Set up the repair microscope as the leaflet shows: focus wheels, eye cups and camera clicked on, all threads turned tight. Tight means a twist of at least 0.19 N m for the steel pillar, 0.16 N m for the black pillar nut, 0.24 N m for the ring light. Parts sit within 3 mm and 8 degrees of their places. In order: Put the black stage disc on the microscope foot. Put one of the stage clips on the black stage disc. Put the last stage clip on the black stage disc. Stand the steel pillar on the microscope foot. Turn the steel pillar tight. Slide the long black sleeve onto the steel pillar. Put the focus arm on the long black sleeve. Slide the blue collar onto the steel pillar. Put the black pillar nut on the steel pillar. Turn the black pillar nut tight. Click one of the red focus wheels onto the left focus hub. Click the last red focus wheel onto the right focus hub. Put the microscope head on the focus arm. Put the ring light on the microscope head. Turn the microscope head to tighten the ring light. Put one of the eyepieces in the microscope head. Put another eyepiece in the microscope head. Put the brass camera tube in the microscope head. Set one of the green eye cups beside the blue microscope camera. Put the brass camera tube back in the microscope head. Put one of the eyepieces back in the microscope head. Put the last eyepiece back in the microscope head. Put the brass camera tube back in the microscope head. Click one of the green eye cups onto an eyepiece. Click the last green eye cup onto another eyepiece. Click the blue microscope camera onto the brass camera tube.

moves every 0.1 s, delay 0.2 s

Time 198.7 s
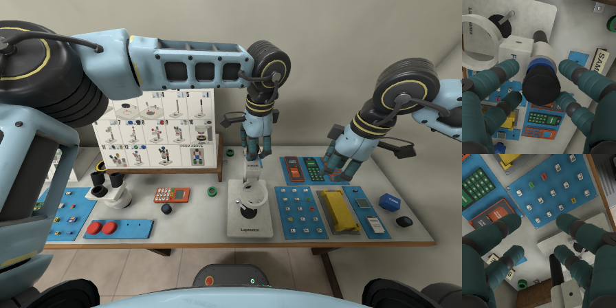C550 R569583309500600500448500415032t519476631i519524631m481524631r481476631e624542258 L518581325501600501471499596036t519526631i519474631m481474631r481526631e445521298 E500550

L499499498500430500500
L500499498500443500500
L499499499500466500500
hold
hold
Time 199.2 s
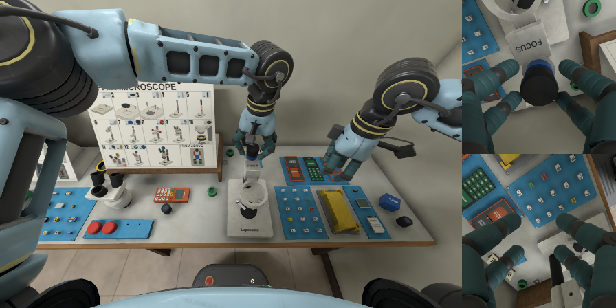C550 R569583309500600500448500415032t519476631i519524631m481524631r481476631e624542258 L518581325499600501404499528036t519526631i519474631m481474631r481526631e448515295 E500550

hold
L499500498500500499500
hold
hold
L499499499500500500500
Lt500494500i500504500m500505500r500496500
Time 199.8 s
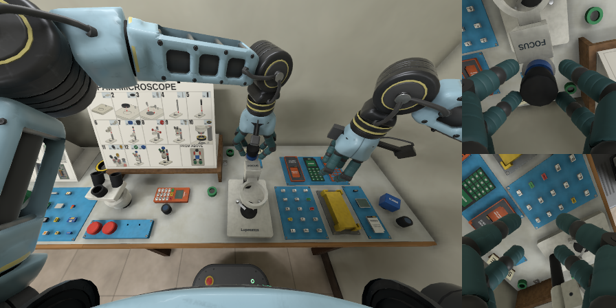C550 R569583309500600500448500415032t519476631i519524631m481524631r481476631e624542258 L518581325500600501402500522036t519526631i519474631m481474631r481526631e448514294 E500550

hold
Lt500494500i500504500m500505500r500496500
Lt500494500i500504500m500505500r500496500
Lt500494500i500504500m500505500r500496500
Lt500494500i500504501m500501500r500499501
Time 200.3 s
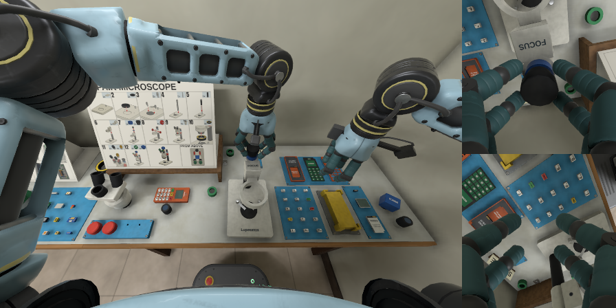C550 R569583309500600500448500415032t519476631i519524631m481524631r481476631e624542258 L518581325500600501402500522026t519520631i519478631m481479631r481522631e448514294 E500550

Lt500494500i500504501m500499500r500501501
Lt500494500i500505500r500501500
Lt500494500i500506500
Lt500493499i500506499
Lt500493499i500506500
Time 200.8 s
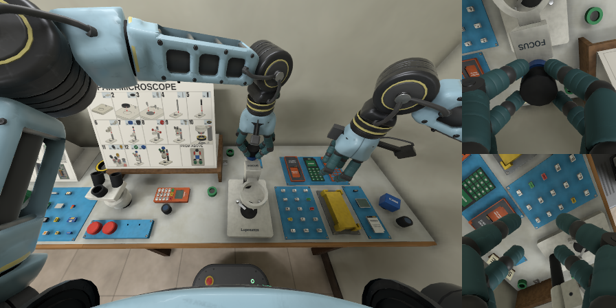C550 R569583309500600500448500415032t519476631i519524631m481524631r481476631e624542258 L518581325500600501402500522012t519512632i519484631m481478632r481522631e448514294 E500550

Lt500494497i500505498m500507498r500494498
Lt500490495i500512495m500515495r500486496
Lt500486492i500519490m500522491r500479492
L499499499500508500500t499486493i500519490m500522491r500479492
L499499500500522500500
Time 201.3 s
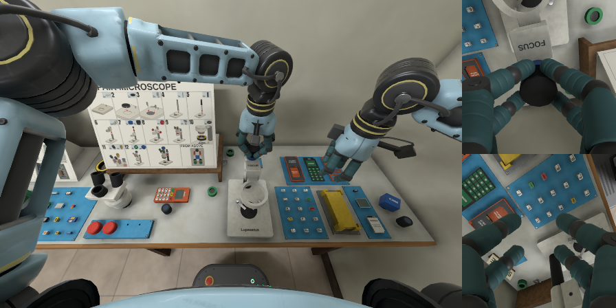C550 R569583309500600500448500415032t519476631i519524631m481524631r481476631e624542258 L518581325500600501402500522003t519508631i519489630m481480631r481519631e449514295 E500550

L499499500500539500500t499494497i500510495m500514495r500486495
L499499500500553500500t499494497i500511495m500515495r500485495
L499499500500563500500t499492496i500513493m500517493r500483493
L499499500500567500500t499491495i500515492m500519492r500480492
L500499499500568500500t499490495i500516492m500520492
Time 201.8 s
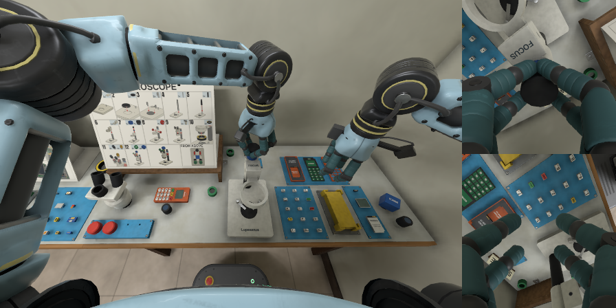C550 R569583309500600500448500415032t519476631i519524631m481524631r481476631e625542258 L518581325500600501424499565000t520505629i519491630m481481631r481519631e448517296 E500550

L500499499500568500500
L500499499500568500500r500480492
L501499499500568500500e499511505
L501499498499568500500
L501499498499568500500
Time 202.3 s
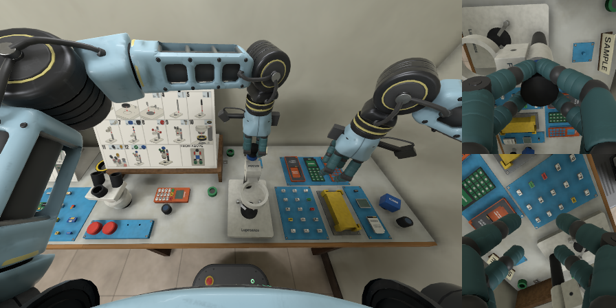C551 R569583308500600500448500415032t519476631i519524631m481524631r481476631e625542258 L518581325500600501517499598000t520504629i519491629m481482630r481519631e446522299 E500550

L501499497500568500500
L501499496500568499500
L501499496500568500500
L501499495500568500500
L500499495500568500500
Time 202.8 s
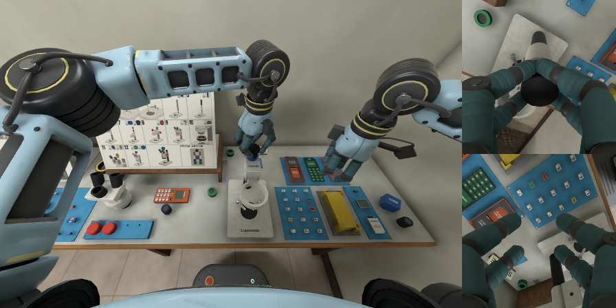C551 R569583308500600500448500415032t519476631i519524631m481524631r481476631e625542257 L518581325501600500593500536000t520504629i519491629m481482630r481519631e445527301 E500550

R499499497 L500499495500568500500
L499499495500568500500e502507502
L499499494500568500500e502505501
L498499494500569500500
L498499495500569500500
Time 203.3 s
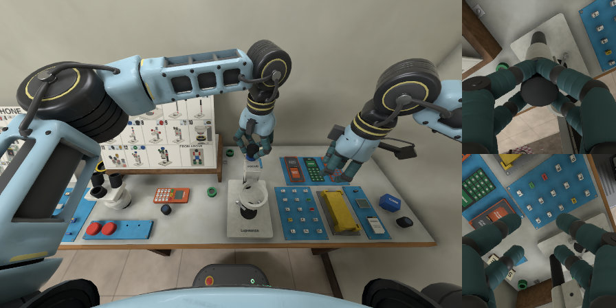C551 R569583308500600500448500415032t519476631i519524631m481524631r481476631e624542257 L518582325500600500579500438000t520504629i519491630m481482630r481519630e445531302 E500550

L497499495500568500500
L497499495499568500500
L497499496500561500500
L496499497500548500500
L496499497500537500500
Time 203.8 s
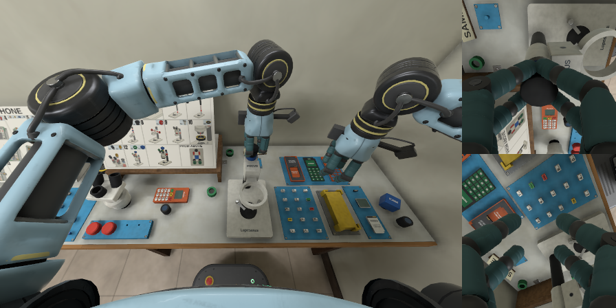C551 R569583308500600500448500415032t519476631i519524631m481524631r481476631e624542257 L519581325499600500487500401000t520504629i519491630m481482631r481519630e445534303 E500550

L497499497500531500500
L497499497500524500500
L497499497499515500500
hold
hold
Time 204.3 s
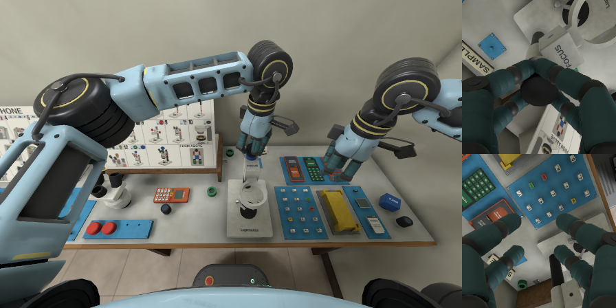C551 R569583308500600500448500415032t519476631i519524631m481524631r481476631e624542258 L518581325499600501440500420000t521502629i519489630m481482630r481519630e445536303 E500550

hold
R498487499 L497499498500501500500t498493496
R498475499 L497497498t498500499i500510495m500513495r500487495
R498466499 L497490497t498513502i500496500m500501499r500498499
R498466498 L495480498500500500500t498522502i500486501m500492500r500506500
